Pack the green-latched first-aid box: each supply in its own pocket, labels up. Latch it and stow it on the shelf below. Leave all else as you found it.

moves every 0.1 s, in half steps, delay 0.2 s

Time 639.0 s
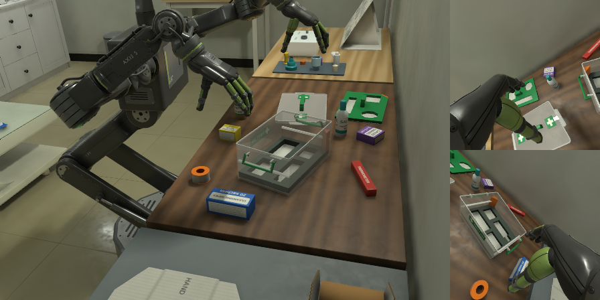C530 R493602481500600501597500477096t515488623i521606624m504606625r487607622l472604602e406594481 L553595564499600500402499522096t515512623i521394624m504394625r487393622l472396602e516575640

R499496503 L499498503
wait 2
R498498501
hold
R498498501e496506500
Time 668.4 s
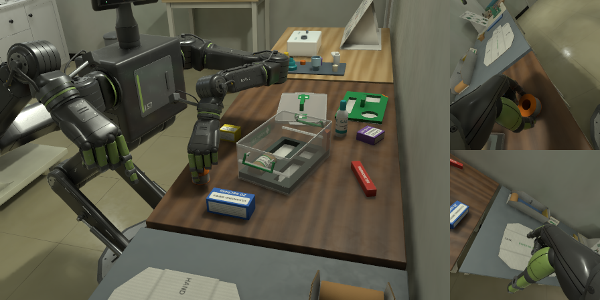C530 R442600413500600501585500447072t515488623i516605624m506544574r490540567l479539560e364599439 L474651488499600500524500597028t514482625i515422626m506457574r490460566l479461559e531610570

Lt501492499i501509499m500500497r500500497l500500497
Lt501491499i501507499l501500497
Lt501490499i501508499m500500497r500500497
R510502509500496500500t500511501i500489501 L500486504m500500497r500500497l501499498
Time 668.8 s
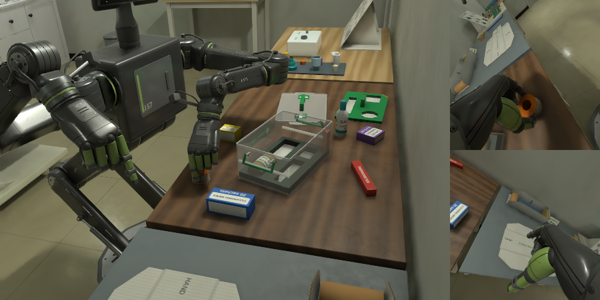C530 R442600413500600501585500447072t515488623i516605624m506544574r490540567l479539560e364599439 L475651488499600500524500597027t515483624i515425625m506456572r490460564l479461557e531610570

R528512524500492500500 L496464506i500509499m500500497l500500498
R546522536499476503500t500514501i500487501 L494442519500498500500m500500497r500500497l500500498
R560528546497456503500t500511500 L495430538500496500500m500500497r500500497l500500498
R566530550498442505500t500506500i500494500 L513426557500490500500e517448541
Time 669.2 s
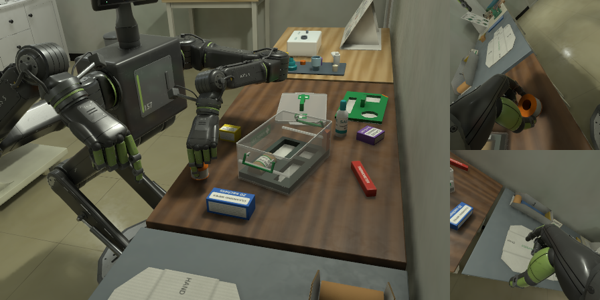C530 R446602416500600501587501451056t515498624i516595625m506544574r490540567l479539560e365599439 L474646489499600500524500597027t515482625i515425626m506456568r490460561l479460555e531608569

R566530550498436505500t500502500i500498500 L539432571500484500500m500500497r500499497l500499498
R566530550498434505500t500509500i500490500m500500498r500500498l500501499 L561442578500478500500
R566530550498434505500t500501500i500499500m501500500r500500499 L574454577500472500500
R563532549500434504500t500508500i500492500m500500499r500500499 L583462574500470500500m500499498r499499499l500499499
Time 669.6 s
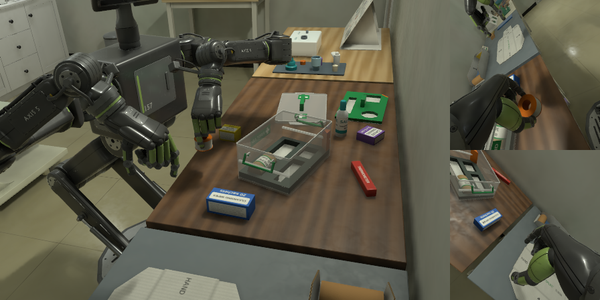C530 R460610426496600498600504494046t515505624i516588625m506544574r490540567l479539560e374600435 L479631502499600499515501599027t515482625i515425626m506456565r490459558l479460552e534598579

R561532548500434504500t500497500i500503500m500500501r500500501e574506487 L586470570501470502500
R561534548498434505500e578506492 L590476569503470501500
R561534550498434505500e587510493 L594480568502468499500t500490499r500498499
R559534550498434505500e589512499 L594484568500468500500
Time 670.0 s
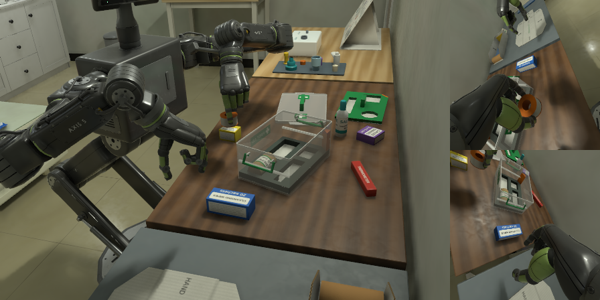C530 R474617437493600494589508544039t515510625i516584626m506543574r490540566l479540559e389602431 L498623518499600499492501600027t515482625i514425626m506455563r490458556l478459551e538595601

R559536549497434503500 L595486565500470500500
R556542547497440503500 L596490562500470500500
R555548545498448505500 L598494562500470500500
R543550535499464503500 L597496560502470499500
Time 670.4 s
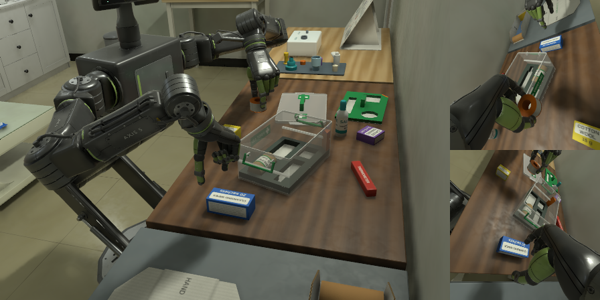C530 R488626447494599489557512581043t515507625i516586626m506544574r490540566l479540559e409604431 L519620532499600499468501595027t515482625i514425626m506455563r490457556l478458551e536596622

R522546519500484500500 L599498559501470497500
R505532507 L598500555499468498500
R499512503499498498500 L597502554500468500500e481502539
L599506553502470499500
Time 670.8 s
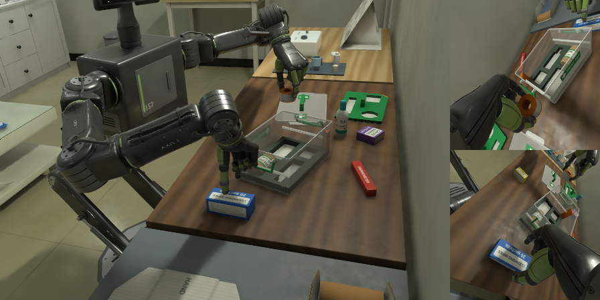C530 R496637453494599487537514592043t515507625i516586626m506544574r490540566l479540559e422609434 L544620547499600499444501583027t515482625i514425626m506455563r490457556l478458551e529599639

R498498501 L601508552502470499500
L602514550499470498500
L602518545499470498500
L602520543500468500500
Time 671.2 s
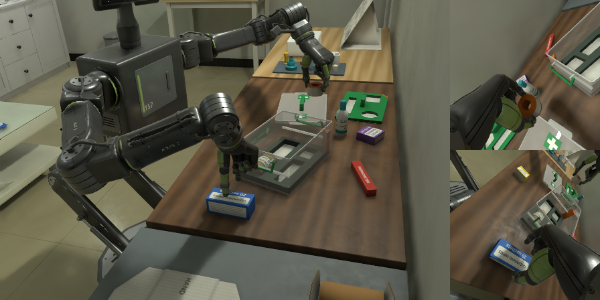C530 R496638453495599487536514592043t515507625i516586626m506544574r490540566l479540559e422609434 L567623558499600499427500568027t515482625i514425626m506455563r490457556l478458551e527600643

L599524538500468500500
L600532533499472498500
L600540527501476497500t500491498i502509498e515506473
L591550515501480497500e519506465
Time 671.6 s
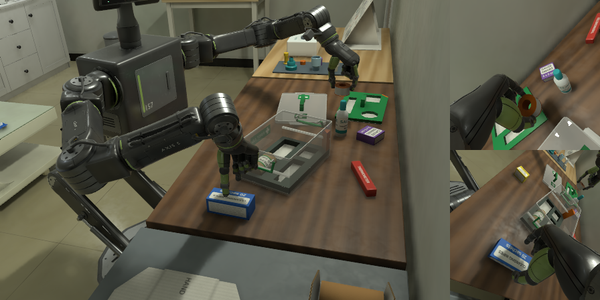C530 R496638453495599487537514592043t515507625i516586626m506544574r490540566l479540559e422609434 L587628566499600499414499551027t515482625i514425626m506455563r490457556l478458551e528602642

L579556500499488498500
L557556494499494498500
L529550491
L508534493
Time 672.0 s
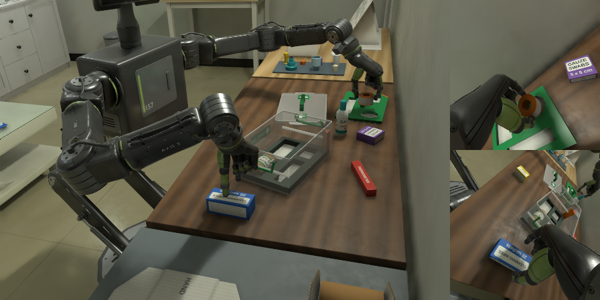C530 R496638453495599487537514592043t515507625i516586626m506544574r490540566l479540559e422610434 L606640569499600499408499540027t514482624i516425625m506455563r490457556l478458551e532604634

L499512496
hold
hold
hold
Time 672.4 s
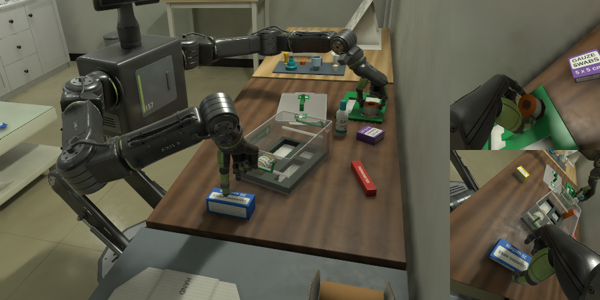C530 R496638453495599487537514592043t515507625i516586626m506544574r490540566l479540559e422609434 L609646569500600499408500540027t514482624i516425625m506455563r490457556l478458551e533607632

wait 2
R496496500 L497496497
hold
L497496497
R498498501
hold
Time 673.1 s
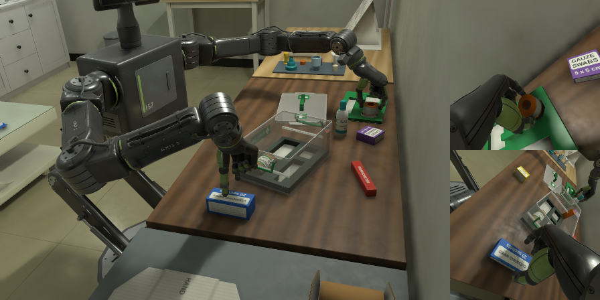C530 R495637453495599487537514592043t515507625i516586626m506544574r490540566l479540559e422609433 L609646568500600499408500540027t514482624i516425625m506455563r490457556l478458551e533607631

R498502501t500501500i500499500 L498498501t502490499i500509499
R496520500t500506500i500495500m500500499r500500499 L497502503t502489499i500510499
R490538497501502502500t500501500i499500500m501500500r499500500 L497506503502500499500
R492540496m500500501e487514499 L496510501
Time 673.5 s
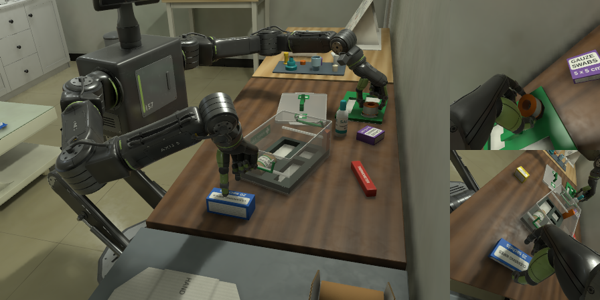C530 R496638453495599487537514592042t515508624i516586626m506544574r490540566l479540559e421610433 L609646568500600499408500540027t515482624i515425625m506455563r490457556l478458551e533607632

R495534498t500504500i500494500m500500501e491510499 L497512499
R496522500t500511500i500489500e491506499 L498510501
R498512501i500489500 L498508501
R498504501t500502500i500498500m500500499
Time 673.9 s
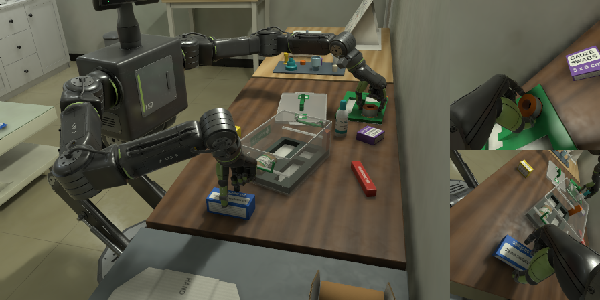C530 R494646453494599487537514592039t515510625i515584626m506544575r490540566l479540559e419612433 L608649568500600500408500540027t515482624i515424625m506455563r490457556l478458551e532608632

Rt500504499i501496499m500500497r500500498l500500499
R498500501t500508499i501492499r500500497l500500497
Rm500500497
R498494501t501511499i501490499m500500497r500500497 Lt500492499i501508499
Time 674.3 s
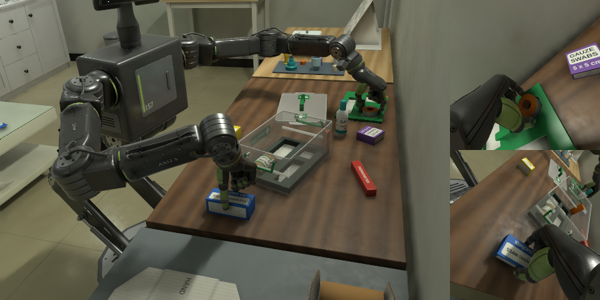C530 R494648453494599487537514592029t515516624i515577625m506544573r490540565l479540559e419613433 L608650568500600499408500540027t515482625i515424625m506455563r490457556l478458551e532608632

R500474500i501490498m500500497r500500497l501501498 Lt500497500i500503500
R507450497500502500500t501511498i501489498m500500497l501501498 L498494501t500501500i500499500
R523426493500512500500m500500497r500500497l501501498 Lt500503500i500497500
R542410493499526503500m500500497l500500498 L498494501t500505500i500495500
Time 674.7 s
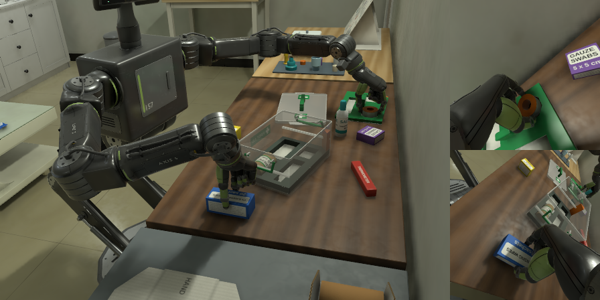C530 R494646453494599487537514592027t515517625i515576625m506544570r490540562l479540556e419612433 L608650568500600499408500540027t515482625i515424625m506455563r490457556l478458551e532608632

R559402504498546505500m500500497r500501497l500500498 L497480499t500506500i500494500m500501505r500502504l500501501
R570406521498562505500 L496464495t500504500i500496500m500502507r500501503l501502505
R575418540498568505500m500500497r500501498l500501498 L491458476500506500500i500499500m500502508r500502507l500501504
R579432558498570507500e561444537 L484464452500514500500t500506500i500495500m500500506r500500504l500501503
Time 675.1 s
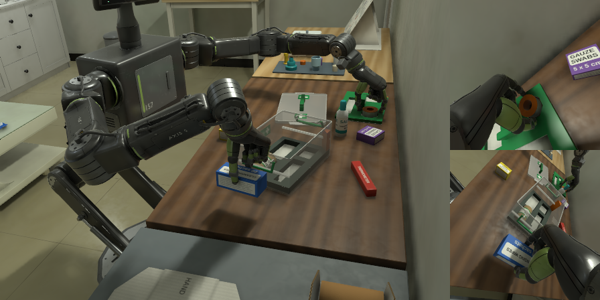C530 R503628452489599489555516582027t515517624i515576625m506544566r490540559l478541553e429603436 L608648568500600500408500540035t515487625i514419626m506456564r490457556l478459551e532607632

R581452574498570507500e561446543 L478468425500524500500t500509500i500491500m500499504r500500504l500500502
R577470586498570505500m500501499r500501499 L471468406502534499500m500499503r500500502
R570492596498570505500 L468472397501538497500r500500502l501500502
R561510601498570505500 L469480399499536498500
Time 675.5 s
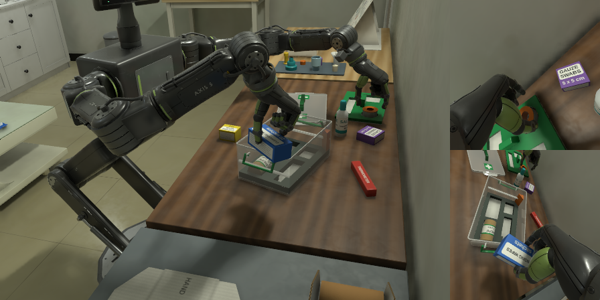C530 R523612467479598497590521537027t515517624i515576625m506544563r490541557l478542551e446589446 L605640555500600500415500552046t515495625i514411626m506457573r490459563l478460556e536605623

R550524605498570507500r500502499 L472490414500528500500r500500502l500500502
R537538606498570507500 L480500435500518500500r500501501e506498453
R520556599498570505500e547498557 L489514464500508500500r500501501e504502477
R502568591500566504500e540508549 L493524488e500508494
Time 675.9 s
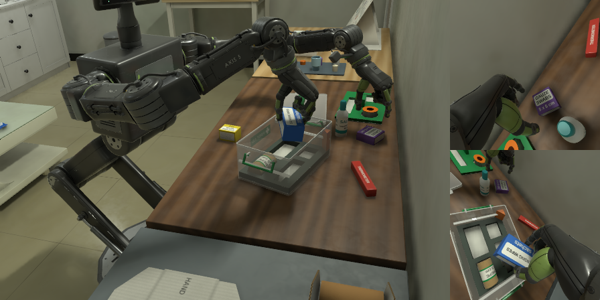C530 R536616490474596508595526486028t515517624i515576625m506545562r490543556l478542551e460585460 L599637535500600500430500571050t515498625i514409626m506457574r490459565l478460558e538604610

R483574575500552504500 L495516498499500498500
R472574555499534503500 Ll501501501
R476562533500518500500
R485544512 L497498499500500500500
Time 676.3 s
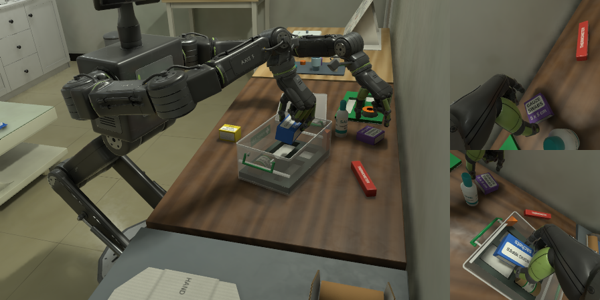C530 R537629508476596516581529449028t515517624i515576625m506545562r490543556l478542551e466587467 L599641532500600500431500573050t515498625i514409626m506457574r490460566l478460559e538605610

R493524503
hold
hold
hold
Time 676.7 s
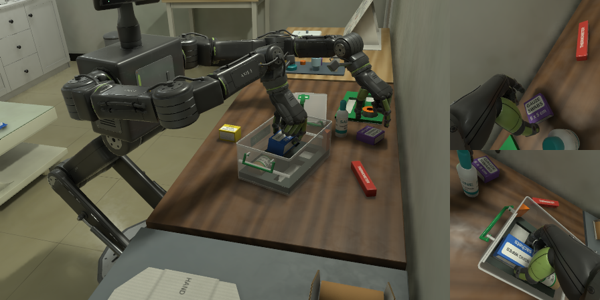C530 R534640512477596518577529443028t515517624i515576625m506545562r490543556l478542551e467593467 L599641532500600500431500573050t515498625i514409626m506457574r490460566l479461560e538605610

hold
L497496499
R497496497
hold
R497496499
hold
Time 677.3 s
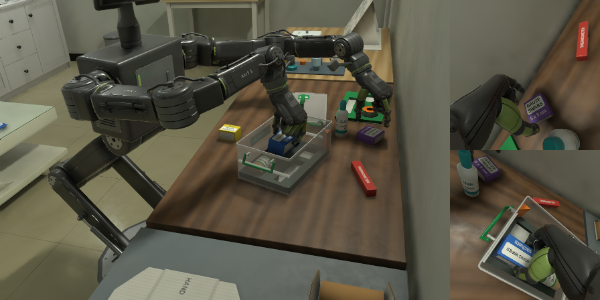C530 R533640512477596518577529443028t515517624i515576625m506545562r490543556l478542551e466593467 L599641532500600500431500573050t515498625i514409626m506457574r490460566l479461560e538605610

hold
R496496501 L497518499t501498500i501502500
R493496503499502498500 L496536500t501493500i501507500m500500498r500500498l500499498
R495500504 L496540500t500498500i500502500m500499500r500501500l500499500
R496502501 L497532499t500494500i500506500m500500498r500500498l500500499
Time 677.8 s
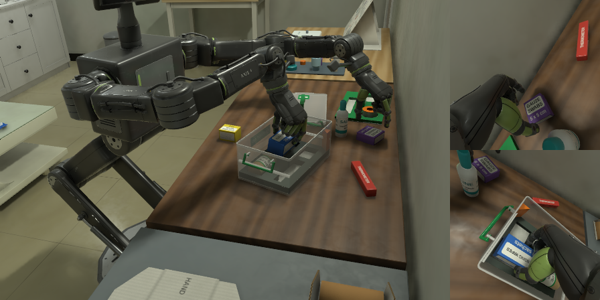C530 R533640512478596518577529443028t515517624i515576625m506545562r490543556l478542551e466593467 L598644532500600500431500573049t515497625i515410626m506457574r490460566l479461560e538607610

R496506501 L497520499t500492500i500509500m500500501r500500501l500500501
R497510499 L497510499t500499500i500502500
R499510498 L497502499t500494500i500506500m500500499r500500499l500500499
R499506496 Lt500491499i501509499m500500497r500500497l501500497
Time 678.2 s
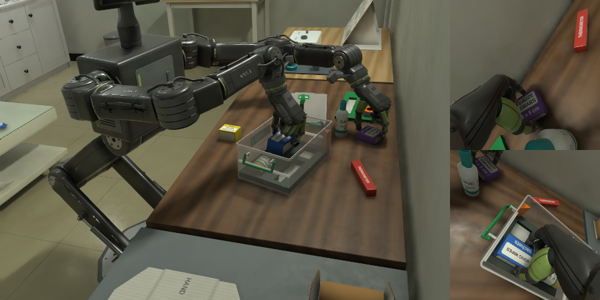C530 R533641513478596518577528442028t515517624i515576625m506545562r490543556l478542551e467594467 L598651532500600500431500573037t515489625i515418626m506456573r490460565l479461559e537610611

R497512499
R496518501 Lt501490499i501510499m500500497r500500497l501499497
R496512501 Lt501489499i501510499m500500497r500500497
Lm500500497l500500498
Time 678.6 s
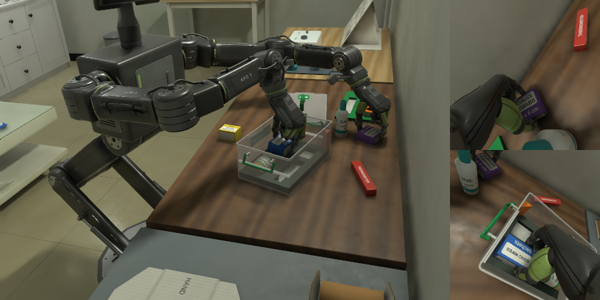C530 R533644512478596518577528442028t515517624i515576625m506545562r490543556l478542551e467595466 L598651532500600500431500573035t515488624i515420625m506456571r490460563l479461557e537610610

Lm500500497r500500497l500500498
hold
Rt501508499i501492499 L497494499i500510499m500500497r500499497l500499498
R497496499t500503500i500497500 L498474501
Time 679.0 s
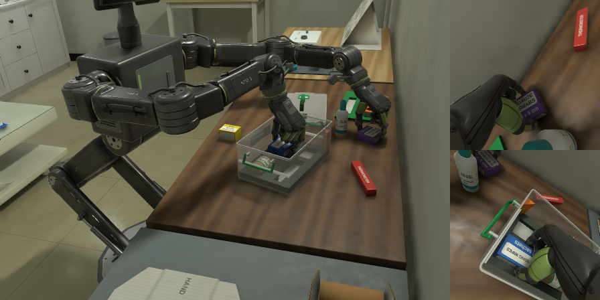C530 R533646513478596518577528442028t515517624i515576625m506545562r490543556l478542551e467596466 L598651532500600500431500573034t515487624i516420625m506456567r490460560l479460554e537610610

R497494499t500499500i500501500 L498450505m500500497l500499498
Rt500497500i500503500 L503428520500498500500
R496492500t500495500i500505500 L508416540501494502500t501491499i501509499m500499498r499499499l500499499
R496476500t500494500i500505500m500499505r500498504l501498502e498484501 L516414560500490500500
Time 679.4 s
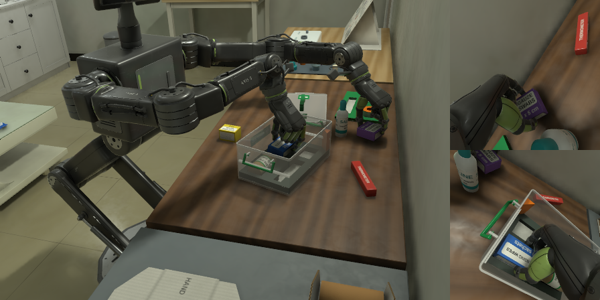C530 R533645513478596518577528442030t515516624i515577625m506545562r490543556l478542551e467596466 L599644533500600500431500573034t515487624i515420625m506456564r490459557l478459552e538606611

R499458498t500496500i500503500m500498507r500499503l501497503e500470506 L522422577500486500500t500491499r500498499
R510452492501494497500t500499500m500499509r500498507l500498505e500476504 L526432586500486500500e492468537
R519456489502486495500m500500506r500499504 L528442592500486500500e491470538
R521456488504468492500m500501504l500500502 L527452596500484500500
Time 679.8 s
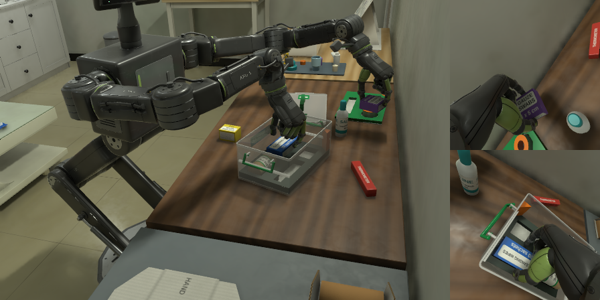C530 R533639512478596518577528443037t515511624i515582625m506543568r490542559l479539554e466591467 L603627547500600500425500566035t515488624i515420625m506455562r490458556l478458551e537599618

R517454494505450490500r500500502l501500502 L528462598500484500500
R500460504506438487500m500500502 L530472602502484499500
R484468514508434486500t500494500i500506500r500500502 L530486604502484499500
R474476522508434486500t500492500i500508500r500500502l500500502 L530506602500484500500
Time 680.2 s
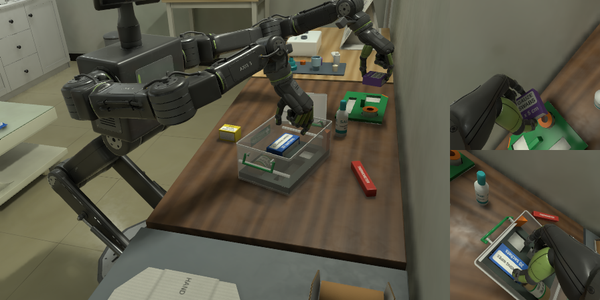C530 R538631511479597515589525463037t515511624i515582625m506544573r490541563l478539557e465590465 L609618566500600499419500558035t515488624i515420625m506455562r490457556l478458551e535596625

R469484526507434485500e485518476 L528526598500484500500
R467490527505434485500r500499501 L525554585500486500500
R465492526506434487500 L520574565500486500500
R465496526508434488500 L512588543502488499500
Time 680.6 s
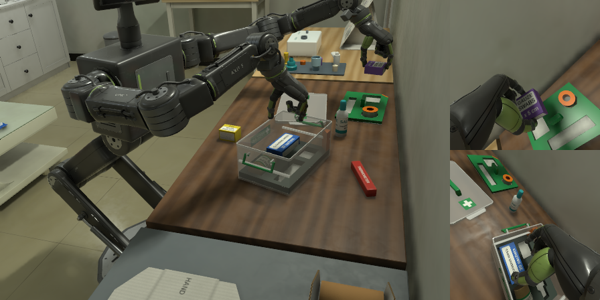C530 R533625516484598510597514519047t515504624i515590625m506543574r490541565l479539559e460594457 L617621591500600500412500547035t515488624i515420625m506455562r490457556l478458551e532598634

R467496525508434486500 L507590523502492499500e489530521
R464498524508432486500 L502574510e490522514
R462498525506432487500 L496550501499498498500
R463500527506434487500 L496526500
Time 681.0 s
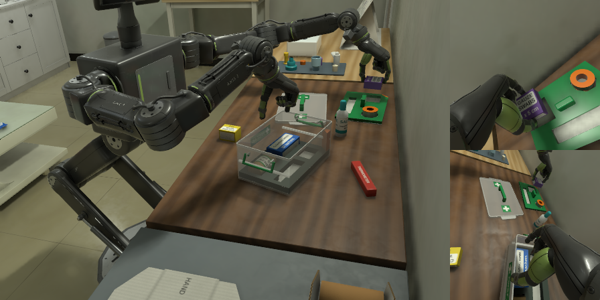C530 R526625522489599508576503565049t515503624i515590625m506543574r490540566l479539559e458602455 L620641600499600500408499540035t515488624i515420625m506455562r490457556l478458551e529605639

R465502526508434486500
R464504524508434486500
R464504524506434487500e517516522
R464506524506432487500
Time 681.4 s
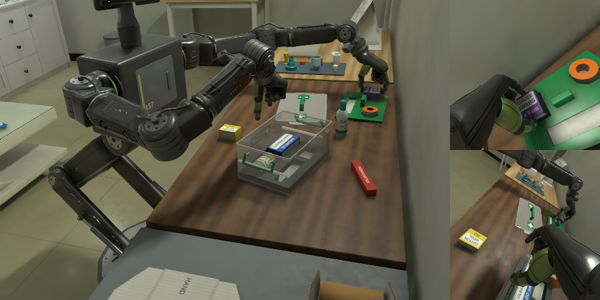C530 R518625528495599509534493594049t515503624i515590625m506543574r490540566l479539559e461609458 L620646600500600500408500539035t515488624i515420625m506455562r490457556l478458551e529606640

R465508526506432487500
R464508524506434487500
R463508522507434485500
R465512521508434486500e519498529
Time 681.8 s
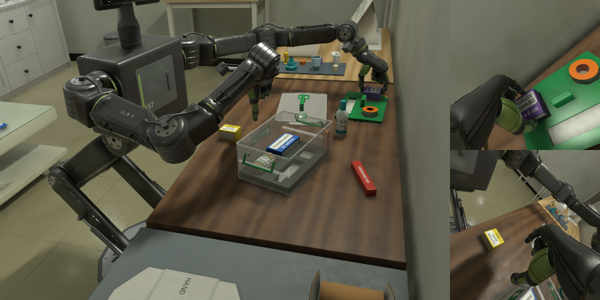C530 R511627534499599512483488598049t515503624i515590625m506543574r490540566l479539559e465613464 L620646600500600500408500539035t515488624i515420625m506455562r490457556l478458551e529606640

R466512523506434487500e520472525
R464512524506434487500e517468522
R462516523506436487500e518474525
R460520524506444487500e515488524
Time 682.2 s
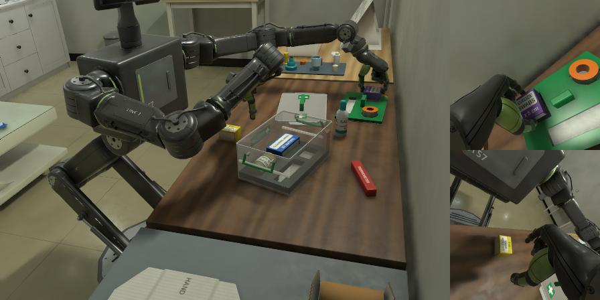C530 R504630539502598518436488576049t515503624i515590625m506543574r490540566l479539559e469609470 L620646600500600500408500539035t515488624i515420625m506455562r490457556l478458551e529606640

R458524524505456492500e507496514
R468530518502476495500e505498509
R484528508501492497500
R494518500e499500498
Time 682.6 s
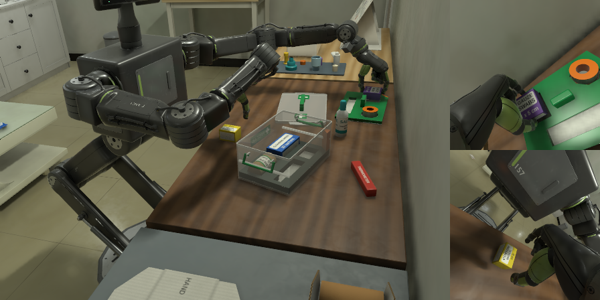C530 R495635545502597522411491546049t515503624i515590625m506543574r490540566l479539559e470608472 L620646600500600500408500539035t515488624i515420625m506455562r490457556l478458551e529606640

Re500500500
R498498501 L497496499
hold
hold
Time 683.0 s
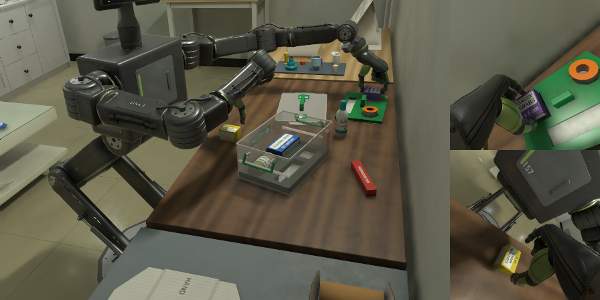C530 R495639545502597523411492544049t515503624i515590625m506543574r490540566l479539559e470608472 L620646600500600500408500539035t515488624i515420625m506455562r490457556l478458551e529606639

hold
R497518497499500503500t500501500i500499500 L494500500
R498536494499498503500 L493504503499500498500
R499538496 L494508502
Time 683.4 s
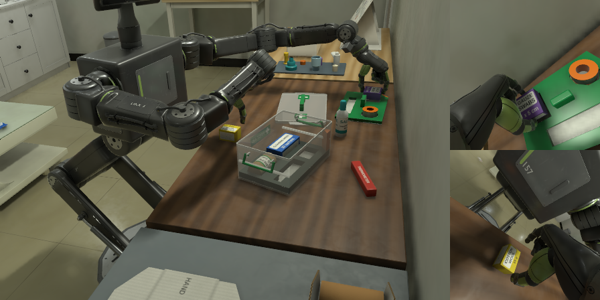C530 R494640545501597522411491544048t515503624i515590625m506543574r490540566l479539559e470609472 L620646600500600500408500539035t515488624i515420625m506455562r490457556l478458551e529606640

R497530499t500506500i500494500 L496510501
R497522499t500512500i500488500 L496510500
R497512499t500512500i500488500 L497508499
R497504499t500504500i500497500m500500499
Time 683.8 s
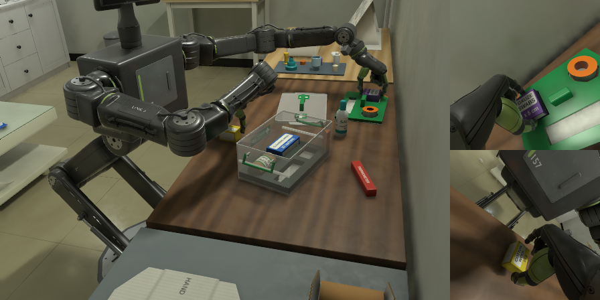C530 R495648545501597522411491544040t515509624i515584625m506543574r490540566l479539559e469614472 L619649600501600500408501539035t515488624i515420625m506455562r490457556l478458551e528608641

Rt501507500i501494500m500500497r500501498l500501498 L497498499
Ri501493499r500500497l501500497
Rt501509499i501492499m500500497l501501497
R497496499t501510499i501491499m500500497r500500497l501501498e503492503 Lt500493500i500506500
R497476499m500500497r500500497l500500498e502480499 Lt500498500i500502500
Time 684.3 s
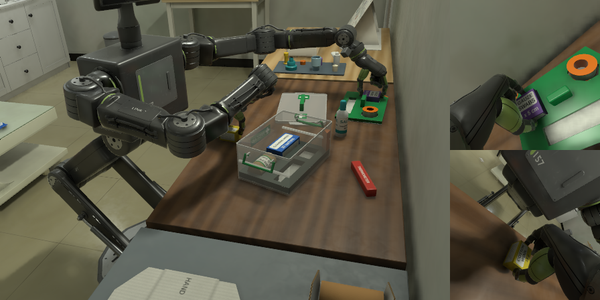C530 R495648545501597522411491544034t515513625i515580625m506543572r490540563l479539557e469614472 L619650600501600500408501539035t515488624i515420625m506455562r490457556l478458551e528608641

R499452498500502500500t500509499m500500497l500500498 L498494501t500501500i500499500
R506428493500514500500m500500497r500500497l500500498 Lt500503500i500497500
R518412485503530501500 L496492500t500505500i500495500
R532414471504546500500i500491499m500500497r500501497l500501498e484456468 L495476498t500506500i500494500m500501505r500500503l501502502
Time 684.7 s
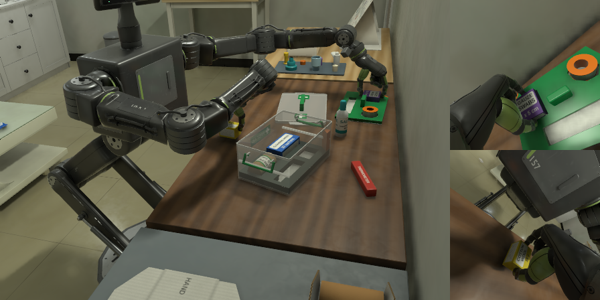C530 R495643544501598522411491544033t515513624i516580625m506543568r491540561l479540555e470611472 L619650601501600500408501539037t515489624i515419625m506455562r490457556l478458551e528608641

R543424460504558500500e474458459 L492460495498500501500t500503500i500496500m500501506r500501504l500501503
R553436454504562500500e473466461 L475456479488496502500i500499500m500499507r500502507l500502505
R561450452504564500500t501509499m500501498r499501499l500501498e471474464 L455460466477490502500t500494500i500505500m500500508r500502508l500502507
R567462450504564500500e476482470 L438466455463480503500
